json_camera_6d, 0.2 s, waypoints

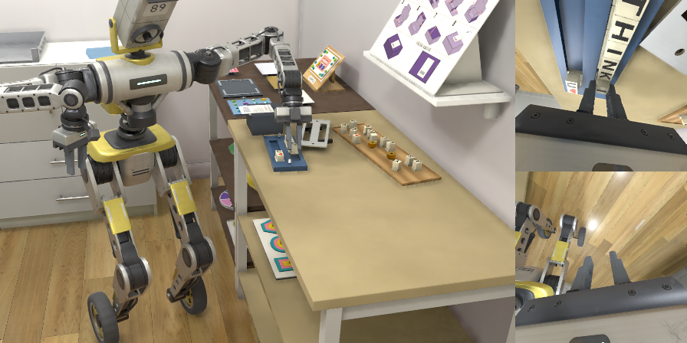R -480 -12 1575, -12 86 50, -49 38 -78, 30. L 115 -80 1859, 4 100 -3, 99 -4 11, 19. Base. Camera 792, 1 -90 -44
{"right": {"position": [-0.480, -0.012, 1.575], "rotation": [0.861, 0.342, -0.377, -0.494, 0.381, -0.781], "gripper": 0.030}, "left": {"position": [0.115, -0.080, 1.859], "rotation": [-0.111, 0.035, 0.993, 0.993, -0.039, 0.113], "gripper": 0.019}, "base": [0.000, 0.000, 0.000]}

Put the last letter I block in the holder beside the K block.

{"right": {"position": [-0.480, -0.012, 1.575], "rotation": [0.861, 0.342, -0.377, -0.494, 0.381, -0.781], "gripper": 0.030}, "left": {"position": [0.115, -0.073, 1.864], "rotation": [-0.112, 0.035, 0.993, 0.993, -0.039, 0.113], "gripper": 0.010}, "base": [0.000, 0.000, 0.000]}
